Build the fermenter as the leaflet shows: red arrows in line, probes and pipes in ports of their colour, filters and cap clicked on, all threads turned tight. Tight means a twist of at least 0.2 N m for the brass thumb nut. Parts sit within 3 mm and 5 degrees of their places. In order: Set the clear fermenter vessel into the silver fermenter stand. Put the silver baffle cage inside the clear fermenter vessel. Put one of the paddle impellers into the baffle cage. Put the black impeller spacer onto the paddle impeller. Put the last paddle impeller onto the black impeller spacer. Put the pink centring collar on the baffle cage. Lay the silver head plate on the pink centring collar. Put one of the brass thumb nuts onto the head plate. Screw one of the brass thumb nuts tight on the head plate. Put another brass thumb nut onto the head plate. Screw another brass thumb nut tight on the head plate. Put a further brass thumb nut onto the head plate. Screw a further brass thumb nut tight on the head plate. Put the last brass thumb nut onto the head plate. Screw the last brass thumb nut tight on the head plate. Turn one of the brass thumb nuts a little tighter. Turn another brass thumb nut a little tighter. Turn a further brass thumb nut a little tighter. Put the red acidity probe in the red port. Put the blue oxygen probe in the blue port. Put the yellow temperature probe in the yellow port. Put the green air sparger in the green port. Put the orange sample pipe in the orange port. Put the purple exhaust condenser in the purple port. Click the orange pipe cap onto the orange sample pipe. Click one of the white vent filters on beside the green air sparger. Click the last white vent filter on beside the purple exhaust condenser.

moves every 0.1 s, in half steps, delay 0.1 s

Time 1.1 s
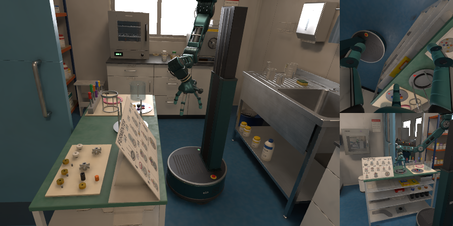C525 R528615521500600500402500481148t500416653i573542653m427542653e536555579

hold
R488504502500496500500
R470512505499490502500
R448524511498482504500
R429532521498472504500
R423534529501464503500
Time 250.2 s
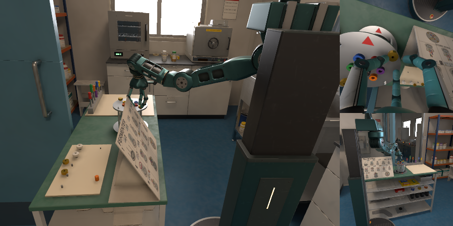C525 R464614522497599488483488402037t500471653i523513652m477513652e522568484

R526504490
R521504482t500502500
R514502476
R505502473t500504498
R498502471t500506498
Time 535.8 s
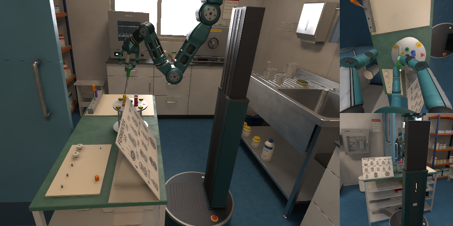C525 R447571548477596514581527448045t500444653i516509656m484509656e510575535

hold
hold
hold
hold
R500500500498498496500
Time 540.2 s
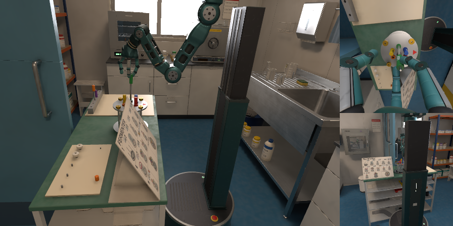C525 R448580548495600501588505452045t500444653i516509656m484509656e508574540

R492542502499500494500
R492544502499500494500
R492546502499500494500
R494546501
R500548500
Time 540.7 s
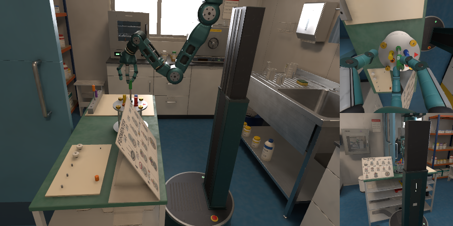C525 R446590549499600500588500452045t500444653i516509656m484509656e511576540

R503548499
R500546500
R500544500
R500536500
R500526500
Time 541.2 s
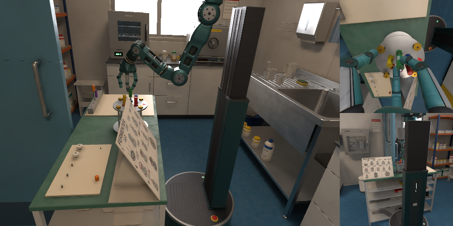C525 R446603549500600500588500452045t500444653i516509656m484509656e519579540

R500518500
R500516500
hold
R500504500
hold
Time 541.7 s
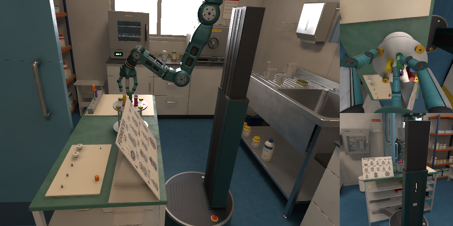C525 R446607549500600500588500452044t500444653i515509656m484509656e520579540

hold
Rt500511499i505503500m495503500
Rt500512500i504502500m496502500
Rt500511500
Rt500509500i503502499m497502499
Rt500509500i504502499m496502499
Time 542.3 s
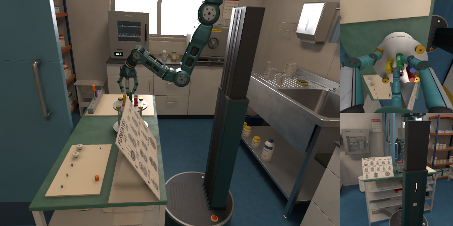C525 R446607549500600500588500452042t500456653i519511656m481511656e520579540

Rt500509500
Ri503502499m497502499
Ri501501499
Rm500500499
Ri499500499m501500499
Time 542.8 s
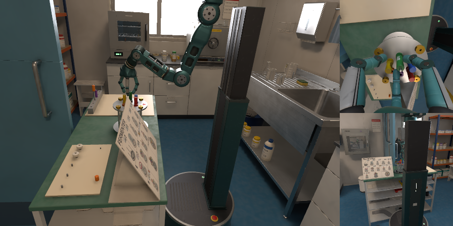C525 R446607549500600500588500452041t500467653i523513654m477513654e520579540

Rm501499499
Rm501500499
R500496500t500503500i499500499m501499499
R500480500t500505500
R500462500t500505500
R500446500t500505500
R501440494t500501499i498499499m502499499
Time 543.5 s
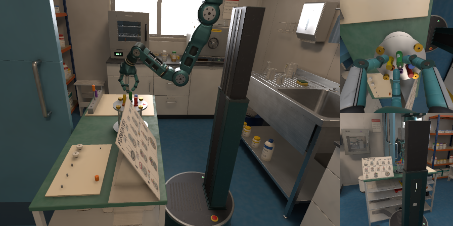C525 R446601549499600500588500452034t500472653i521512652m479512653e518578540

R500442469500492500500t500505498i493496497m507496497
R502450440501482498500t500501500i499499500m502499500
R506460414501474498500t500506499i495497498m506497498
R509468402500472500500t500509497i491495496m509495496
R512474400498472499500t500500501i504502501m496502501
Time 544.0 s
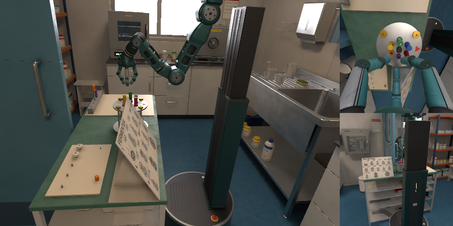C525 R447589536499600500593501464024t500477651i516509651m484509651e512576537

R513478407498474499500
R512492427498478499500
R508506449500484500500
R504510474
R501504491
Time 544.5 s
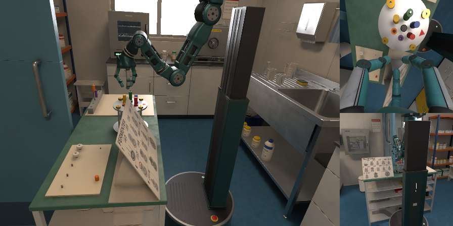C525 R449587516500600501598500483031t500476653i521512652m479512652e512575528

R500500500498500499500
hold
hold
B499500499
B492500491
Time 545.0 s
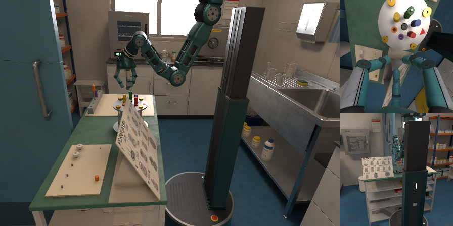C525 R449587517500600500598500483032t500476653i521512652m479512652e512575529

B479500476
B463501461
R511494504 B451502451
B442502441
R511496501 B439503435
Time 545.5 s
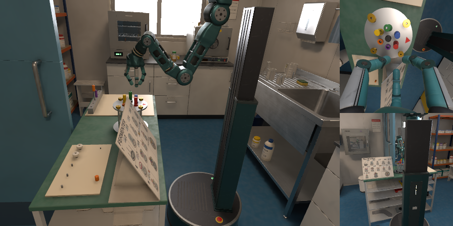C525 R466587535500600500594500467032t500476653i521512652m479512652e529575537

R503500499 B440503435
B447502441
B457501453
R492502498 B471500468
B487500484
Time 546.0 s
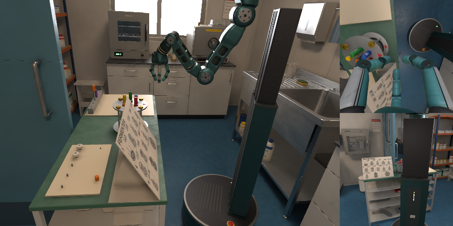C525 R491587553500600500587500450032t500476653i521512652m479512652e552575542

B498499492
R490506500 B501499484
B501499470
B500499457
R508496501 B500499448
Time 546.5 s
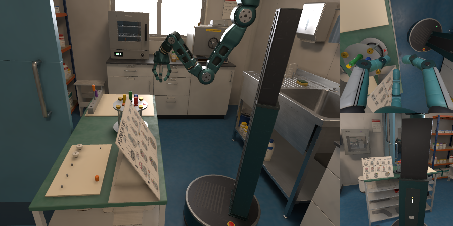C525 R493587561500600500583500443032t500476653i521512652m479512652e556575546

R506496503 B500499439
B500499431
B500499424
B500499420
B501499418
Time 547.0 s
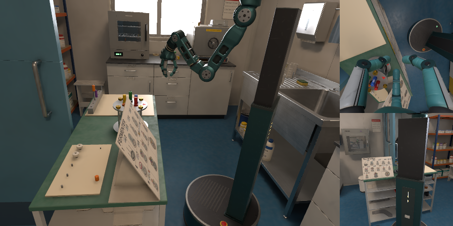C525 R503587589500600500566500425032t500476653i521512652m479512652e560575559

R504500501 B500499417
B500500417
B500500420
B500500424
B500500430
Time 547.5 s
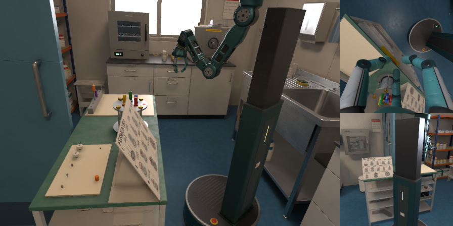C525 R522587615500600500545500411032t500476653i521512652m479512652e567575571

B500500438
R499498498 B500500447
B500500458
B500500469
R499500498 B500500482
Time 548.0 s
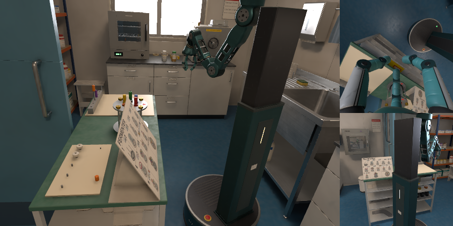C525 R539587631500600500526500403032t500476653i521512652m479512652e576575580

B501500493
R496500498 B506500499
B515500501
B525500501
B534500501
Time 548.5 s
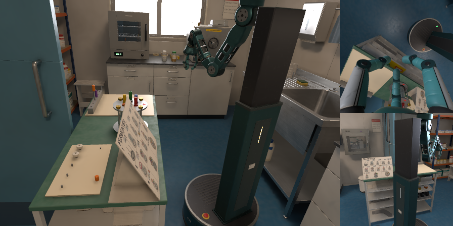C525 R538586636500600500524500403032t500476653i521512652m479512652e574575585

B543500501
B551500500
R499502503 B559500500
B564500500
B569500500
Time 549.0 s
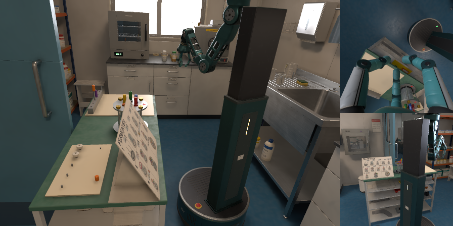C525 R527587657500600500524500403032t500476653i521512652m479512652e565575602

B572500499
B574500499
B574500499
B573500499
B572499499
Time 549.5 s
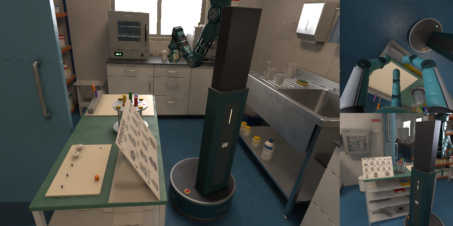C525 R509587694500600500524500403032t500476653i521512652m479512652e546575642

B568499499
B563500500
B557500502
B550500501
B542500499
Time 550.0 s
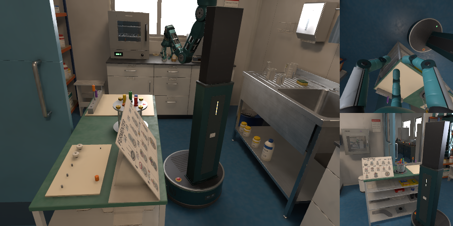C525 R495587722500600500524500403032t500476653i521512652m479512652e532575670

B533500500
B524500500
B514500500
B505500501
B501500508
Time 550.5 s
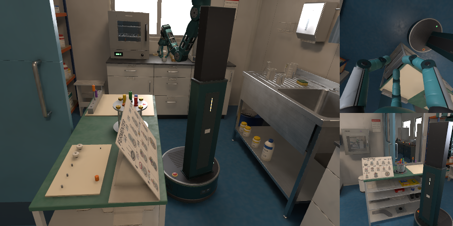C525 R490587732500600500524500403032t500476653i521512652m479512652e527575679

B500500519
B501500533
R496502501 B501500545
B502500556
B503500564
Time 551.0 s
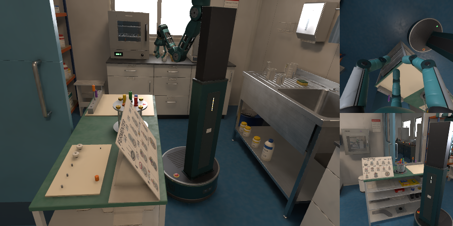C525 R481587724500600500534500406032t500476653i521512652m479512652e523575677

B503500572
B503500578
R499498498 B503500582
B503500583
B503500582
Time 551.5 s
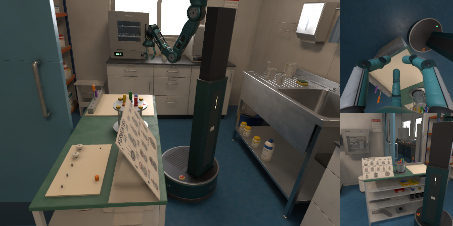C525 R457587698500600500560500420032t500476653i521512652m479512652e511575664

B503500580
B503500576
R502500500 B502500569
B502500561
B502500551
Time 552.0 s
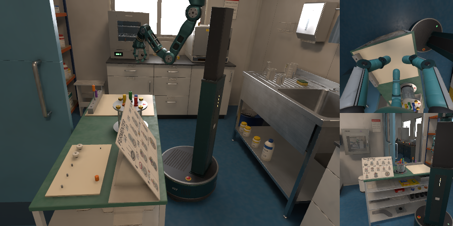C525 R443587670500600500578500438032t500476653i521512652m479512652e504575652

B502500540
R500500504 B501500528
B500500515
R501500504
hold
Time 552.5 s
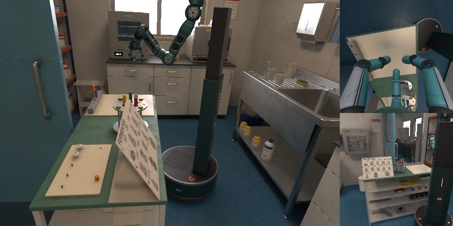C525 R440587661500600500584500445032t500476653i521512652m479512652e503575647

hold
hold
hold
hold
R500502500
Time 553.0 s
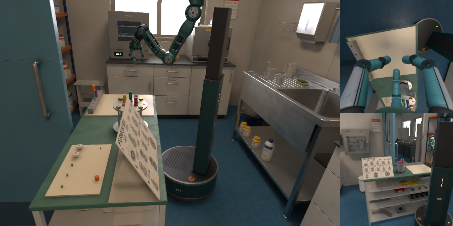C525 R441587661500600500583500445032t500476653i521512652m479512652e503575647

R500510500e500510500
R500522500e500524500
R500536500e498538500
R500546500e500544500
R500554500e506548499
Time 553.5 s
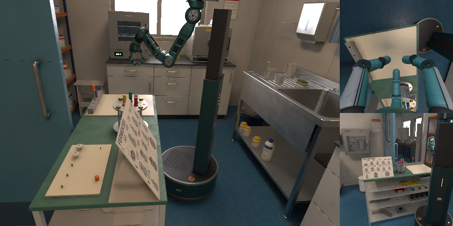C525 R441593661500600500583500445032t500476653i521512652m479512652e503579647

R500554500e506546499
R500548500e504544501
R500544500e502544500
R500540500e498542500
R500542500e500544500
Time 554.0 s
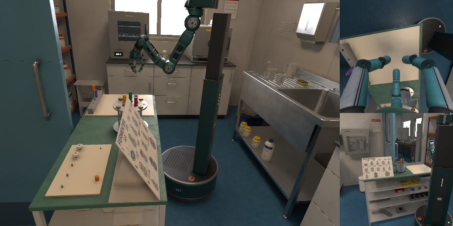C525 R441607661500600500583500445032t500476653i521512652m479512652e504593647

R500542500e500544500
R500546500e502544500
R500542500e500542500
R500540500e500542500
R500540500e500542500
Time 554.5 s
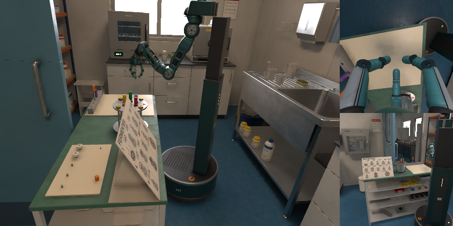C525 R441617661500600500583500445032t500476653i521512652m479512652e504604647

R500540500e500542500
R500542500e500542500
R500542500e500542500
R500542500e500542500
R500538500e498542500
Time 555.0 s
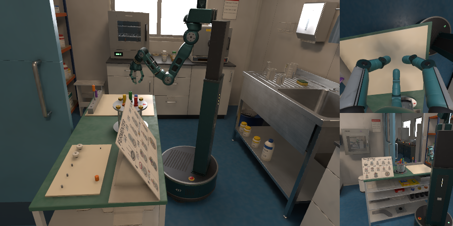C525 R441627661500600500583500445032t500476653i521512652m479512652e504613647

R500530500e492540501
R500518500e492528501
hold
hold
hold
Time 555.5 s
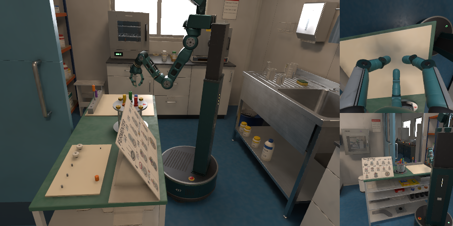C525 R441632661500600500583500445032t500476653i521512652m479512652e503621647

hold
hold
R488484496500498500500
R473468490500496502500
R443462478501490504500
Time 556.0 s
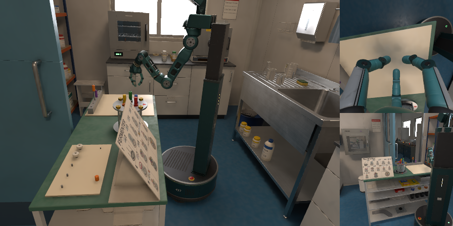C525 R439630660500600500584500446032t500476653i521512652m479512652e502620647

R420470466501486504500
R405472456501484504500
R402472452499484506500
R404470448499482506500
R407470444499484508500
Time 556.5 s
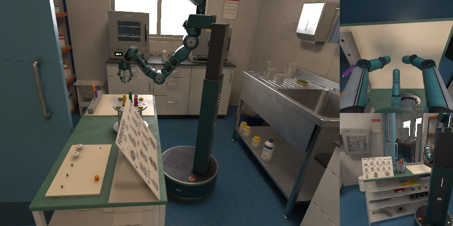C525 R416622649496600500591504458032t500476653i521512652m479512652e483608643

R410470439501484508500
R410470437501484508500
R411470433499484506500
R413472431499484506500
R417472428499484508500
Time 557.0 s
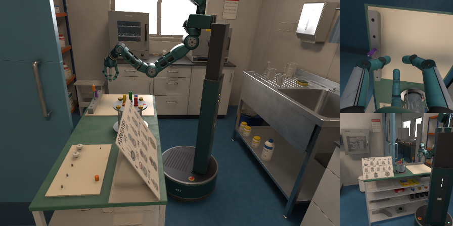C525 R393614633492600500595507471032t500476653i521512652m479512652e470593635

R420474426499486508500
R424480423499486508500
R429488427499486508500
R448506442499490506500
R465518463499494504500
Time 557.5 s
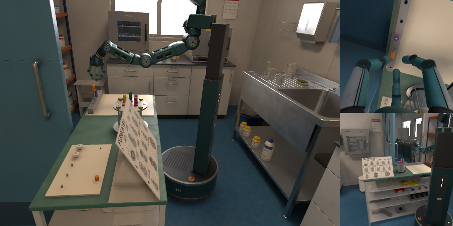C525 R376610616488599498598512482032t500476653i521512652m479512652e462577628

R484518484
hold
R500502500
hold
R500502500
R500512500
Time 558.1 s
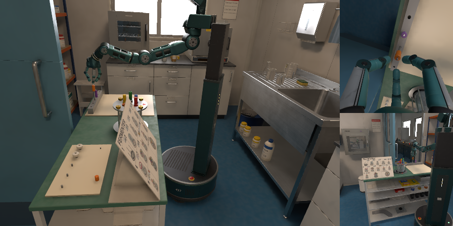C525 R373613613487599498598513484032t500476653i521512652m479512652e461572626

R500522502
R500532502
R500536502
R500538500
R500534500
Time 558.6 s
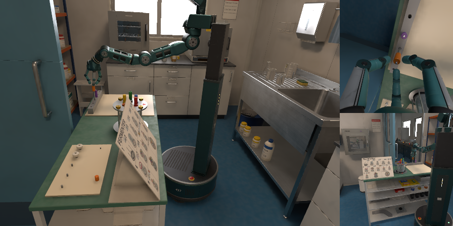C525 R373619613487599498598513484032t500476653i521512652m479512652e461574626

R500522500
hold
hold
hold
Rt500505500i497498500m504498500
hold
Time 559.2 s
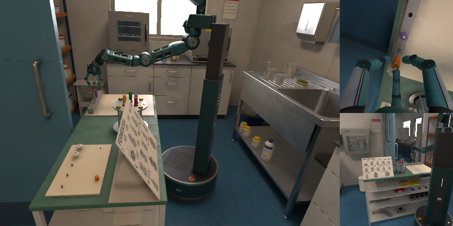C525 R373623613487599498598513484032t500476653i521512652m479512652e462575626

Rt500505500m504498500
Rt500505500i497498500m504498500
Rt500505500i497498500m504498500
Rt500505500i497498501m504498500
Rt500505500i497498500m504498500
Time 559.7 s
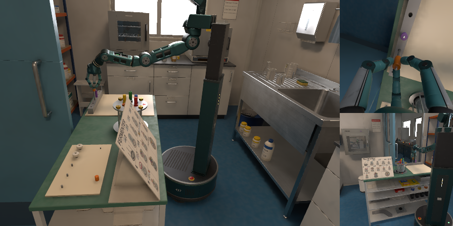C525 R373623613487599498598513484017t500485653i516509652m485509653e462575626

Rt500501500i499499500m501500500
Rt500506497i493496496m508496496
Rt500512493i485491491m515491490
Rt500516490i480488487m521488486
Rt500515491i481489488m520489487
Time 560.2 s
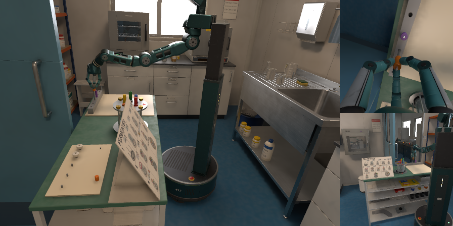C525 R373623613487599498598513484013t500488652i515508652m487508652e462575626

R500488500t500514492m519489488
R500468500
R500450500
R500440500
R505432491
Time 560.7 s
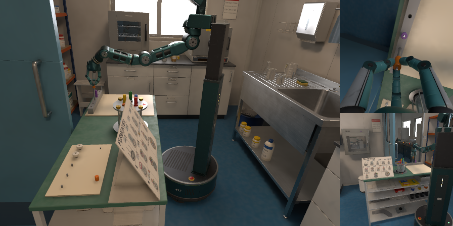C525 R373615613487599498598513484013t500488651i514508651m487507652e461573626

R514426476
R529434452
R544450430500502498500
R554460415
R557462411500502498500
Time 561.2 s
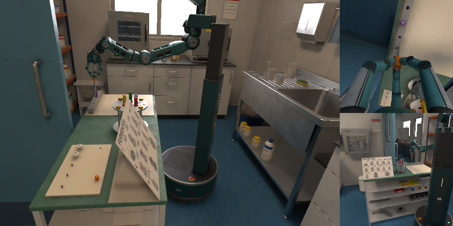C525 R379601602487599498598513483013t500488651i514508651m487507652e462571620

R559462413500502498500
R560460416
R562460418498502498500
R564458418
R564458420500502498500
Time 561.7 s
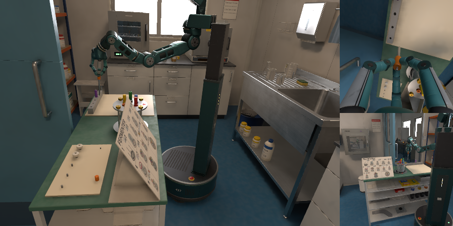C525 R396590578488599497597512481013t500488651i514508651m487507652e469571604

R564458420500502498500
R568456421500502498500
R569456423500502498500
R569456425500502498500
R571458427500504498500
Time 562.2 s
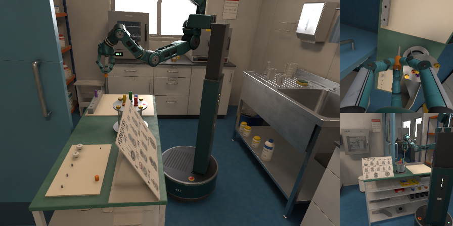C525 R412580560488599498597511479013t500488651i514508651m487507652e475566592

R573456427
R575456428502502498500
R577460430
R579468430500502500500
R571494439500502500500
